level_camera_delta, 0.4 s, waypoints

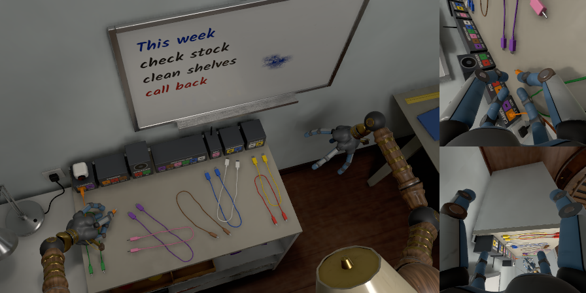R 530 1660 869, -50 87 -6, -52 -35 -77, 195, tips 0 -110 179, 109 0 179, 0 109 179, -109 0 179. L -401 1691 580, 43 62 66, 35 56 -75, 34, tips 0 27 178, 27 0 179, 0 -27 178, -27 -1 179. Base. Camera 1755, 4 88 47, 100 -4 0

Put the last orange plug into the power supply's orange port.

R500500500t500500500m500500500r500500500 L519535527501505500500t500500500i500500500m500500500r501500499 B500500500
